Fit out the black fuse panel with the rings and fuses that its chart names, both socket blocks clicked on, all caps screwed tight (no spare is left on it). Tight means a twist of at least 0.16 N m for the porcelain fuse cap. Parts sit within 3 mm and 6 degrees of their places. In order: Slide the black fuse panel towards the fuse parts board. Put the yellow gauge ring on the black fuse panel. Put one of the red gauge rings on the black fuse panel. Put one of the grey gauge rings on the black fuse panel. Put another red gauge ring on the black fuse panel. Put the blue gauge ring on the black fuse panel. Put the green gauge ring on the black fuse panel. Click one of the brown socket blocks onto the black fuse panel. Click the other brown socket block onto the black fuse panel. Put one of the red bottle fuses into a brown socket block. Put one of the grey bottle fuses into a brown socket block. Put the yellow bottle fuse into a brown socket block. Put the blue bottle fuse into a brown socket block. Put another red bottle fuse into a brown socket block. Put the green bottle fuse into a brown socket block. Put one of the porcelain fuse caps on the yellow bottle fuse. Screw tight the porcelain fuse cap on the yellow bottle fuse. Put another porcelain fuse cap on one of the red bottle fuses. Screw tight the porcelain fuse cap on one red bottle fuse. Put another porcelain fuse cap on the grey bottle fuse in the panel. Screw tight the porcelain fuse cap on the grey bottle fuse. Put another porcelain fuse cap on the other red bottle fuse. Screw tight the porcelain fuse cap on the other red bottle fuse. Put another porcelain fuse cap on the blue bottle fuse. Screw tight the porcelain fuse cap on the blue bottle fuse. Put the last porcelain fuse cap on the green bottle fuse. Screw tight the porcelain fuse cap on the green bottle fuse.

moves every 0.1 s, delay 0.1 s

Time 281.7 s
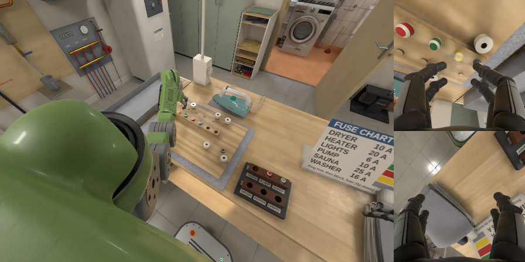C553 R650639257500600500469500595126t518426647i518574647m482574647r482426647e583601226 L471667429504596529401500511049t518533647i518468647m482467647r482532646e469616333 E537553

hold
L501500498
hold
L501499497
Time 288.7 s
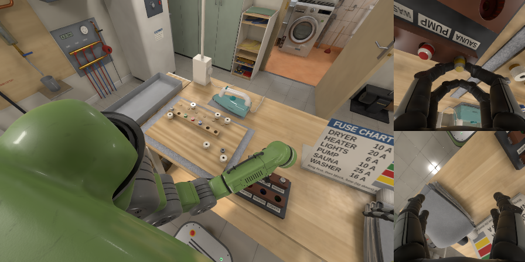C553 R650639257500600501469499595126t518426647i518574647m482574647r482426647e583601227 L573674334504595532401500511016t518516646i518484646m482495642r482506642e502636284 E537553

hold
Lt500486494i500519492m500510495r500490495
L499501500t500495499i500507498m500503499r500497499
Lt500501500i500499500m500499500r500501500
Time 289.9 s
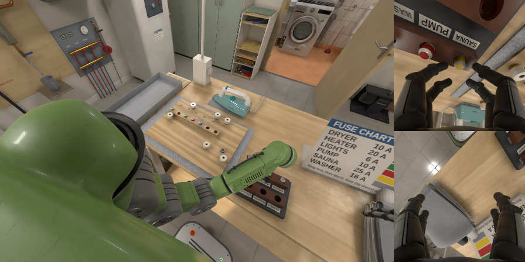C553 R650639257500600500469499595126t518426647i518574647m482574647r482426647e583601227 L574672333504595532401501511050t518534646i518468646m482475645r482525646e502635284 E537553

L475478526497509501500t500497501m500495501r500505501
L466486537495512501500t500496501i500502501
L462494542495514501500
L461499544495515502500i500501500
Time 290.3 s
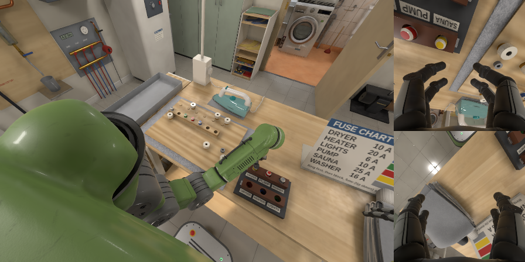C553 R650639257500600501469499595126t518426647i518574647m482574647r482426647e583601227 L563665345507596527403501524050t518533647i518467647m482468647r482532647e499634289 E537553

L460500543495516503500
L461499543495516503500
L461499543495516503500
L461498544495516503500
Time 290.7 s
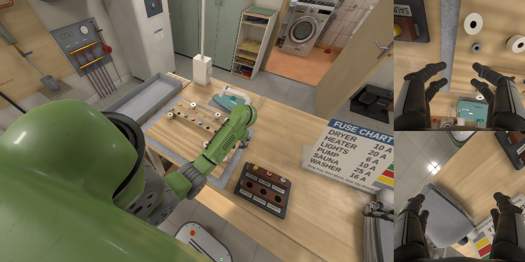C553 R650639257500600501469499595126t518426647i518574647m482574647r482426647e583601227 L550665360509598518410500543049t518532647i518468646m482468647r482532647e494633296 E537553

L461499543496516503500
L461499543496517504500
L461499543496516504500
L461498543497516504500
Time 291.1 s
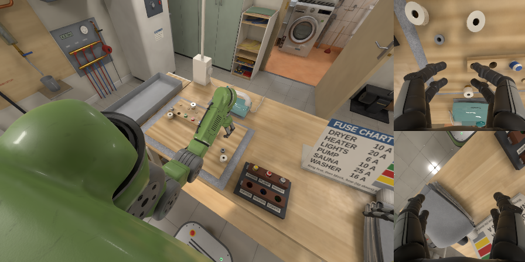C553 R650639257500600501469499595126t518426647i518574647m482574647r482426647e583601227 L532665380508599508424501565049t518532647i518468646m482468647r482532647e492628308 E537553

L461499542497515504500
L461499542498515505500
L463500540498514504500
L471505532499511504500
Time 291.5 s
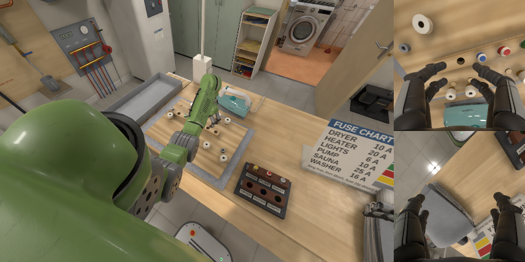C553 R650639257500600501469499595126t518426647i518574647m482574647r482426647e583601226 L516665397503600501440501580049t518532647i518468646m482468647r482532647e489619323 E537553

L480511521500508503500
L491510509
L497503502
L500499498501500500500
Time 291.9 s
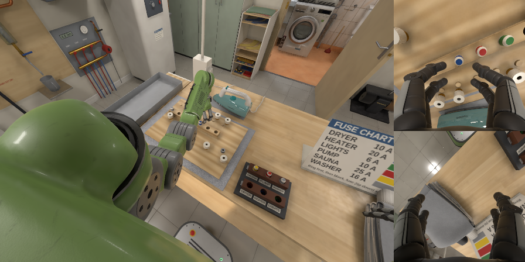C553 R650639257500600500469500595126t518426647i518574647m482574647r482426647e583601226 L509669404500600499448501585049t518532647i518468646m482468647r482532647e487613330 E537553

L500499498
L500501498t500497500i500502500m500503500r500497500
L500511499t500491500i500508500m500508500r500492500
L500520498t500487500i500512500m500512500r500488500
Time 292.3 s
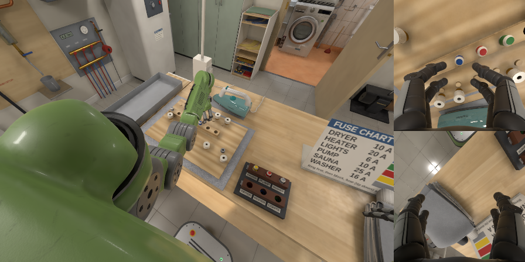C553 R650639257500600500469499595126t518426647i518574647m482574647r482426647e583601226 L509669405500600500448500585046t518530647i518468646m482469647r482531647e487614331 E537553

L500520498t500487500i500512500m500512500r500488500
L500512499t500494500i500512500m500511500r500489500
L500505499t500495500i500505500m500505500r500495500
L500502498t500498500i500501500
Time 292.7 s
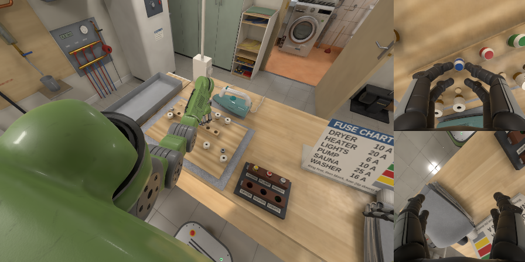C553 R650639257500600500469500595126t518426647i518574647m482574647r482426647e583601226 L509676404500600500448500585020t518518647i518482647m482483647r482517647e487615330 E537553

Lt500491496i500509496m500509496r500491496
Lt500486494i500519492m500518492r500482492
Lt500483492i500522490m500520490r500480490
Lt500484493m500513494r500487494
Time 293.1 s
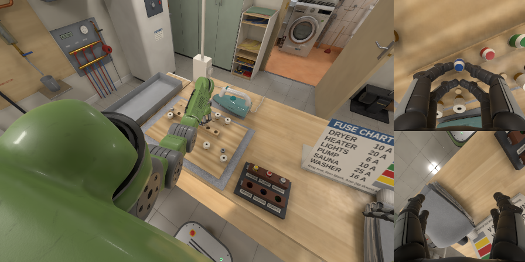C553 R650639257500600500469500595126t518426647i518574647m482574647r482426647e583601226 L509677404500600500448500585016t518515646i518483646m482494642r482506642e487615330 E537553

Lt500484493i500522491
L499497499
L499487499t500484494m500510496r500490496
L500474498
L503461493t500485494i500520492m500509496r500491496
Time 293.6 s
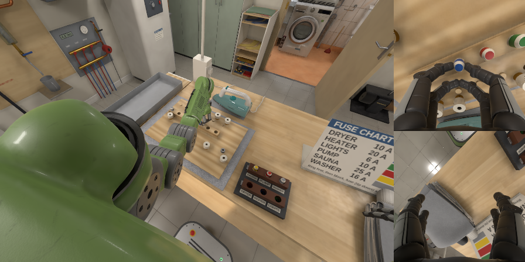C553 R650639257500600500469500595126t518426647i518574647m482574647r482426647e583601226 L509675404500600500448500585016t518515646i518483646m482494642r482506642e487615330 E537553

L508458486t500487495i500519493m500508497r500492497
L518470472t500488496i500517494m500505498r500495498
L527487459t500490496i500515495m500504498r500496498
L532498452t500491496i500513495m500502499r500498499
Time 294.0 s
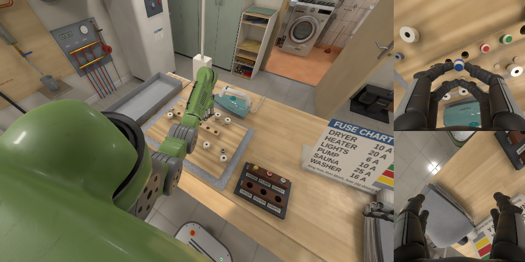C553 R650639257500600500469500595126t518426647i518574647m482574647r482426647e583601226 L513661399501600501448499585016t518515647i518483646m482494643r482506643e488614326 E537553

L533499451t500492497i500511496m500500499r500500499
L532500451t500493497i500510497m500499500r500501500
L532500451
L532500452t500492497i500512496m500502500r500498500
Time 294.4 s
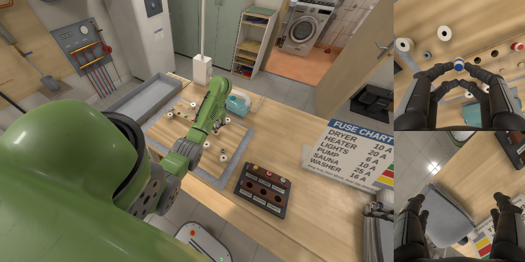C553 R650639257500600500469500595126t518426647i518574647m482574647r482426647e583601227 L526660380500600501448499585017t518515647i518482646m482493643r482507643e492620314 E537553

L532500452t500491496i500514495m500503499r500497499
L532500452m500504499r500496499
L532500451m500503499r500497499
L532500452t500491497i500513495
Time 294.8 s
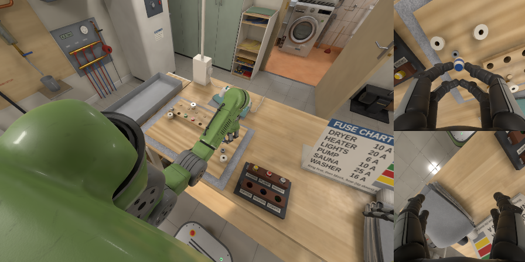C553 R650639257500600500469500595126t518426647i518574647m482574647r482426647e583601227 L540660361500600501448499585017t518515646i518482647m482493643r482507643e495623303 E537553

L532500452
L532500452
L531500452499501500500
L531499453t500492497i500511496m500501499r500499499
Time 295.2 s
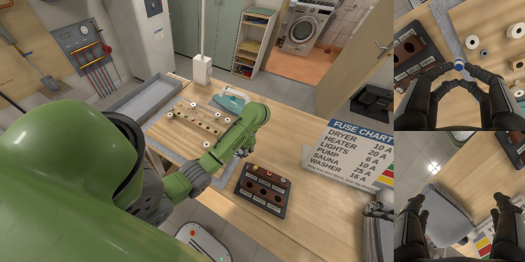C553 R650639257500600500469500595126t518426647i518574647m482574647r482426647e583601227 L554660342500600501448499585017t518515647i518482646m482493643r482507643e498625295 E537553

L531499453499500500500
L531499453m500500499r500500499
L531500452m500501500r500499500
L531500452t500491497i500512496m500502500r500498500
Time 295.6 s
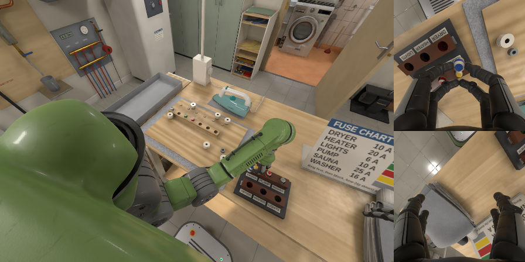C553 R650639257500600500469500595126t518426647i518574647m482574647r482426647e583601227 L567660323499600501448499586017t518515647i518482646m482493643r482507643e504625288 E537553

L528503456t500490496i500514495m500504499r500496499
L520512469
L510520483t500491497i500512496m500502499r500498499
L502516494t500492497i500511496m500501499r500499499
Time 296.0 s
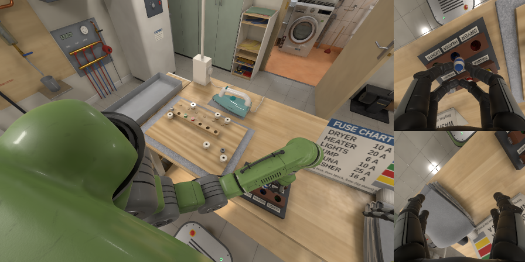C553 R650639257500600501469499595126t518426647i518574647m482574647r482426647e583601227 L579662306499600501448499586017t518515647i518482646m482493643r482506643e510627284 E537553

hold
Lt500493497i500510497m500499500r500501500
Lm500501500r500499500
Lt500492497i500511496
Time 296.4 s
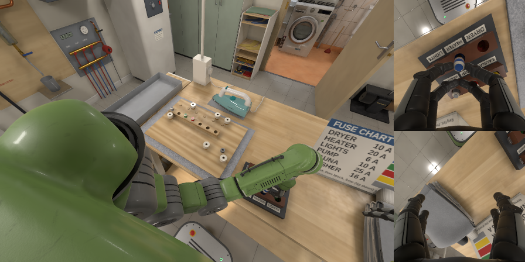C553 R649639257500600500469500595126t518426647i518574647m482574647r482426647e583601227 L580667304500600500448500586017t518515647i518482646m482493643r482507643e510629283 E537553

L499502500t500491497i500513496m500503499r500497499
L499505501
L499507501
L498507501t500492497i500512496m500501500r500499500
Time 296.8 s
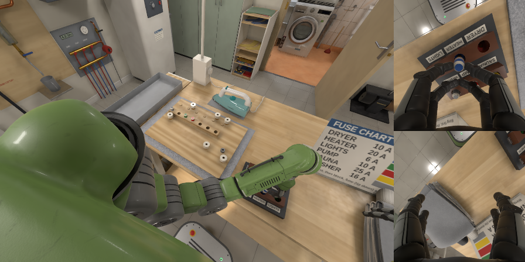C553 R650639257500600501469499595126t518426647i518574647m482574647r482426647e583601227 L580668304500600500448500586017t518515647i518482647m482493643r482507643e510630283 E537553

L498507500i500511496
L498508500t500493497i500510496m500499500r500501500
L499509500i500509497
L498510500t500494498m500499500r500501500
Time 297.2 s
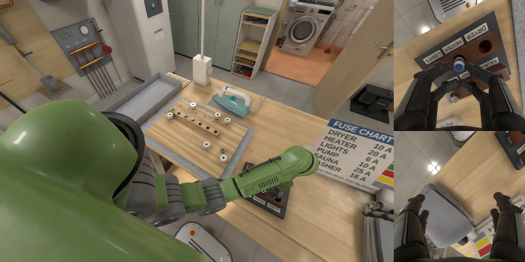C553 R650639257500600501469499595126t518426647i518574647m482574647r482426647e583601227 L580671304500600500448500586017t518515647i518482647m482493644r482507644e510631283 E537553

L499509499t500493498i500510497m500501500r500499500
L498508500t500491497i500512496m500503499r500497499
L499505500
Lt500492497i500511496m500501499r500499499
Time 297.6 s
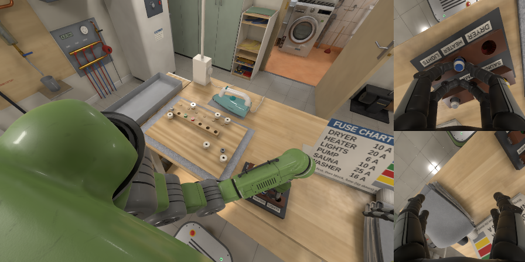C553 R650639257500600501469499595126t518426647i518574647m482574647r482426647e583601227 L580675304500600500448500586017t518516647i518482647m482492644r482508644e509633282 E537553

Lt500493497i500510496
Li500509497m500499500r500501500
Lt500495498i500507498
Lt500498499i500502499
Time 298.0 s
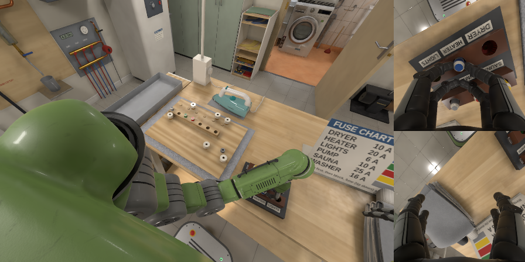C553 R650639257500600501469499595126t518426647i518574647m482574647r482426647e583601227 L580676304500600500448500586017t518515647i518482646m482492643r482507643e509633282 E537553

L498500500t500501500i500499500
Lt500501500i500499500m500499500r500501500
Lt500502500i500499500m500498500r500502500
Lt500502500i500498500m500497500r500503500
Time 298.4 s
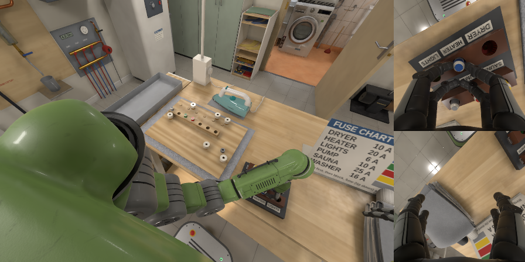C553 R650639257500600501469499595126t518426647i518574647m482574647r482426647e583601227 L580676304500600500448500586020t518517647i518481647m482492643r482508643e509633282 E537553

Lt500506500i500495500m500492501r500508501
Lt500510500i500490500m500485502r500515502
L499497500t500513500i500486500m500481503r500519503
L499486500i500491500m500485502r500515502
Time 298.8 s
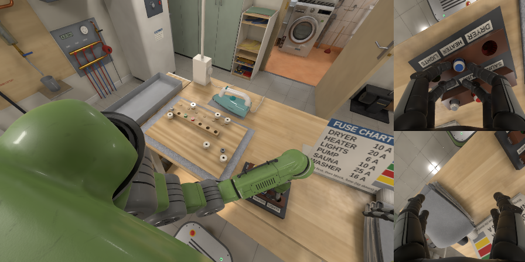C553 R650639257500600501469499595126t518426647i518574647m482574647r482426647e583601227 L580676304500600500448500586032t518523647i518476647m482484644r482516644e509633282 E537553

L496476503i500496500m500491501r500510501
L486474516
L475480530m500497500
L468489541
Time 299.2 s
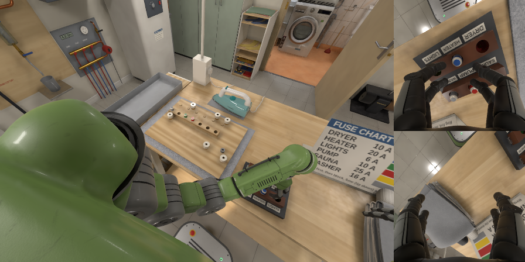C553 R649639257500600501469499595126t518426647i518574647m482574647r482426647e583601227 L578669307500600500448500586049t518532647i518467647m482469646r482531646e508631284 E537553

L464496546
L463500547
L464500547
L464500546
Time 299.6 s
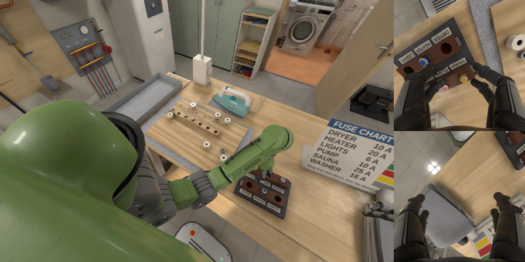C553 R650639257500600501469499595126t518426647i518574647m482574647r482426647e583601227 L565666324500600500448501586049t518533647i518467647m482467646r482532646e502630289 E537553

L463499546
L463499546
L464499547
L464499547
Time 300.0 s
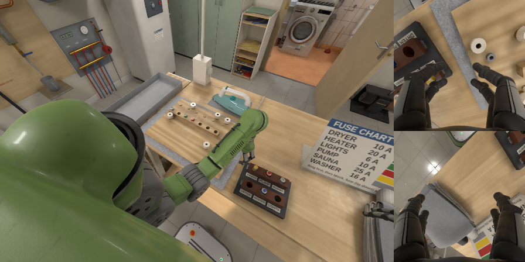C553 R650639257500600501469499595126t518426647i518574647m482574647r482426647e583601227 L550666343500600499448501586049t518533647i518467647m482467646r482532646e496629295 E537553

L464500547
L464500546
L464499546
L464499546
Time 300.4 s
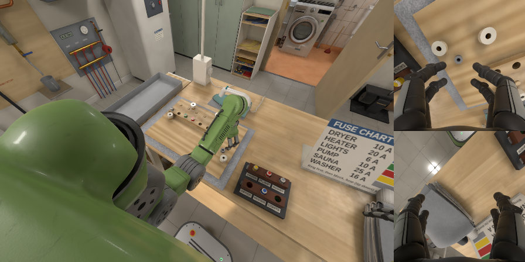C553 R650639257500600501469499595126t518426647i518574647m482574647r482426647e583601227 L536666363500600499448501586049t518533647i518467647m482467646r482532646e493628303 E537553

L464499546
L464499546
L464499546
L464499546
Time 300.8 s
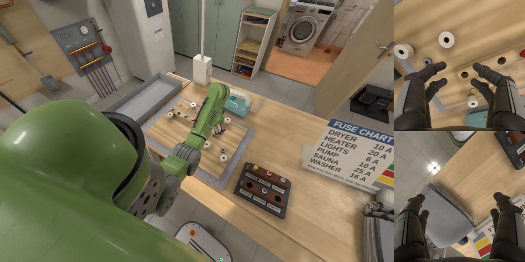C553 R650639257500600501469499595126t518426647i518574647m482574647r482426647e583601227 L521666382500600499448501586049t518533647i518467647m482467646r482532646e490624315 E537553

L464499546
L464498545
L466499543
L472503536
